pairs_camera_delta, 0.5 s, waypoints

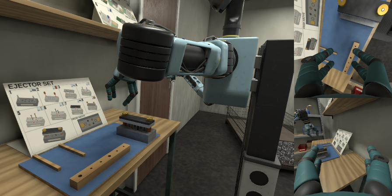R 106 -170 1175, -83 15 -54, -56 -22 80, 112, tips 19 -66 131, 19 66 131, -19 66 131, -19 -66 131. L -106 3 654, -28 91 30, 93 34 -15, 45, tips 19 30 131, 19 -31 131, -19 -31 131, -19 30 131. Base. Camera 1226, 4 -98 -20

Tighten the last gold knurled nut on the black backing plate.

R: position x=+0 y=+0 z=+0 rotation rx=+0.1 ry=+0.0 rz=+0.0 | L: position x=-21 y=-8 z=-21 rotation rx=+2.0 ry=-6.2 rz=+0.9 grip=+1 thumb thumb_x=+0 thumb_y=+0 thumb_z=+0 index index_x=+0 index_y=+0 index_z=+0 middle middle_x=+0 middle_y=-1 middle_z=+0 ring ring_x=+0 ring_y=+0 ring_z=+0 | base forward=+0 left=+0 turn_left=+0.0
